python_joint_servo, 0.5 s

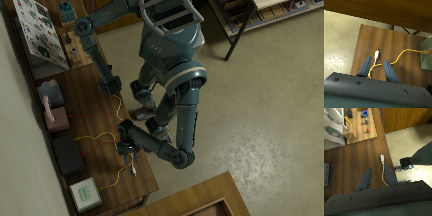R joints 71 4 -115 96 73 -103 11, 305 -80 82, 0 -58 -81, -100 0 0, 36. L joints 33 57 -72 115 29 -103 -35, 331 360 69, 6 57 -82, 100 -7 2, 36. Torso joints 487. Base. Camera 517 733 1811, -23 -31 -92, -92 38 10
right.servo_j([1.232, 0.070, -1.999, 1.681, 1.269, -1.797, 0.186])
right.gripper.move(0.036)
left.servo_j([0.574, 0.993, -1.254, 2.009, 0.500, -1.799, -0.607])
left.gripper.move(0.036)
torso.move(0.487)
base.move(0.000, 0.000, 0.000)

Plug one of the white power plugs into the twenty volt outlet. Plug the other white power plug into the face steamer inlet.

right.servo_j([1.233, 0.074, -2.032, 1.672, 1.319, -1.754, 0.253])
left.servo_j([0.575, 0.993, -1.254, 2.009, 0.500, -1.799, -0.609])
